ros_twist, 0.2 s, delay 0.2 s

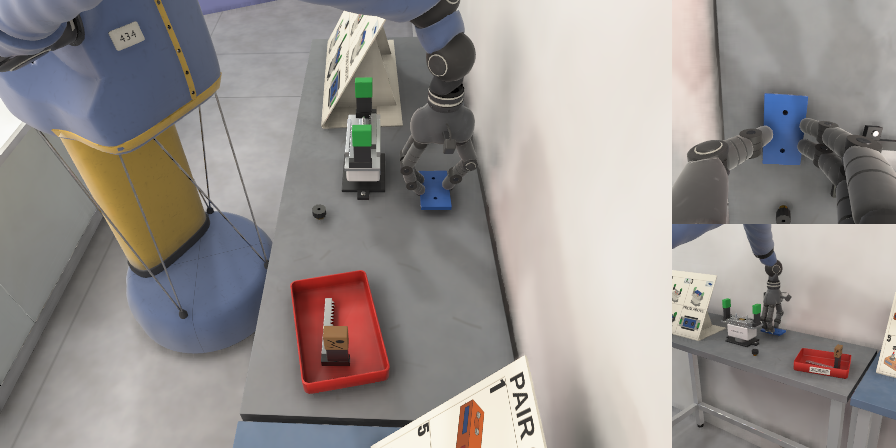R 827 73 43, 0 0 -100, -86 -52 0, 34, tips 0 -26 177, 15 30 179, -15 30 179. Camera 1112 -632 719, -42 55 -73, 83 56 -5

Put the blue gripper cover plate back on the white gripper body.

twist: {linear: {x: -0.082, y: 0.023, z: 0.108}, angular: {x: 0.00, y: 0.00, z: 0.00}}
gripper: {position: 0.019}
thumb: {thumb_x: 0.000, thumb_y: 0.000, thumb_z: 0.000}
index: {index_x: 0.000, index_y: 0.000, index_z: 0.000}
middle: {middle_x: 0.000, middle_y: 0.000, middle_z: 0.000}
